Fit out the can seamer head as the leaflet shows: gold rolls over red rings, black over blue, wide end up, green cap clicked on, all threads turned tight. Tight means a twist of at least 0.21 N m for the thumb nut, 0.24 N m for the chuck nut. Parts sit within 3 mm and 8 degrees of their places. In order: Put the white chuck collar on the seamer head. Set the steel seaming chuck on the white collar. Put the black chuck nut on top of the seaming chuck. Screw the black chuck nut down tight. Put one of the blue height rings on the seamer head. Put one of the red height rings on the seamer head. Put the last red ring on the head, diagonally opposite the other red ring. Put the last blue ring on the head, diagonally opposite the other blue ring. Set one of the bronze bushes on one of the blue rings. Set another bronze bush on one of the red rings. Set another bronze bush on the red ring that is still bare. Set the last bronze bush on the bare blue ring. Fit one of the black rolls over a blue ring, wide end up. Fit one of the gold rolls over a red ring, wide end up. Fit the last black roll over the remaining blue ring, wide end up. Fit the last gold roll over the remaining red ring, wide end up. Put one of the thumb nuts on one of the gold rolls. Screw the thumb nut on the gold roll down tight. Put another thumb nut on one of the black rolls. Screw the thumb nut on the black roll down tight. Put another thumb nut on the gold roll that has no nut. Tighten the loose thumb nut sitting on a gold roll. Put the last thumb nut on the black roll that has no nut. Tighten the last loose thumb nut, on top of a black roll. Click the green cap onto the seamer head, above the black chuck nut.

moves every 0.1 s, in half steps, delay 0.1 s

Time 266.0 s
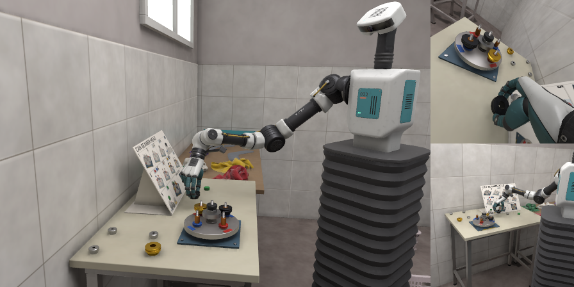C511 R483611566500600500466500406040t514520624i523574625m506576625r490542556l479541551e566563608

R576456560500440500500
R569466556500446500500
R553478541499460497500
R532490523499476497500
R515498510500488500500
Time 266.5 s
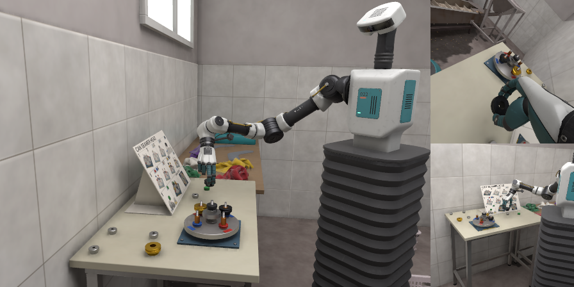C511 R498604579500600500507500400040t514520624i523574625m506576625r490543556l478542551e568557628

R507502503
R504500500501498498500
R503496499
hold
hold
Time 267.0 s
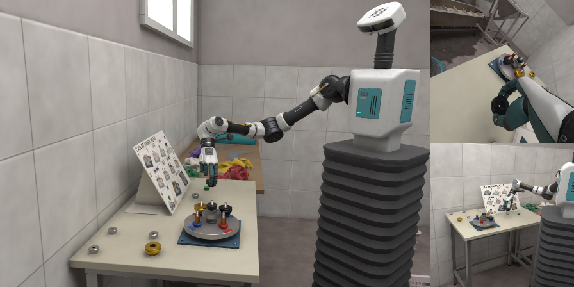C511 R499604579500600500511500401040t514520624i523574625m506576625r490543556l478542551e568557629

B500499501
B503495508
B508487520
B513478535
B519470549
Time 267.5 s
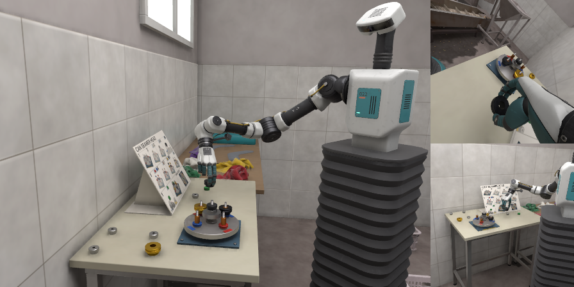C511 R494604573500600500517500401040t514520624i523574625m506576625r490543556l478542551e559557625

B523464559
B527459567
B529456572
B529456573
B528458571
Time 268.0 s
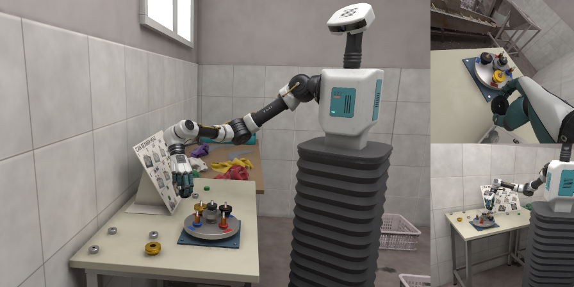C511 R471605542501600500538500407040t514520624i523574625m506576625r490543556l478542551e529557611

B526460566
B523465557
B518472546
R507492502499500501500 B513479534
B507488519
